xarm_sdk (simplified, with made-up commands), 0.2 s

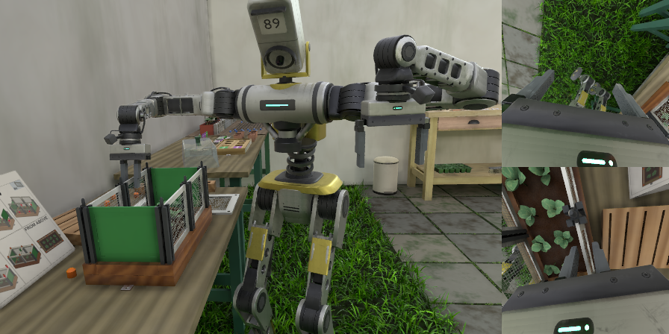R 385 -368 177, 21 8 -98, 39 -92 1, 26. L 350 361 292, 0 0 -100, 50 -87 0, 110. Base. Camera 1095 456 457, -85 -48 -23, -48 87 -5
right.set_servo_cartesian([385.3, -368.4, 177.0, 179.6, -12.7, 22.9])
right.set_gripper_position(203)
left.set_servo_cartesian([349.9, 360.9, 291.9, -180.0, 0.0, 30.0])
left.set_gripper_position(850)
base.move(0.0, 0.0, 0.0)

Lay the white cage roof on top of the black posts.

right.set_servo_cartesian([385.3, -368.4, 189.0, 179.6, -12.7, 22.9])
left.set_servo_cartesian([349.8, 361.1, 291.7, -180.0, 0.1, 30.0])
base.move(-0.1, 0.0, 0.0)
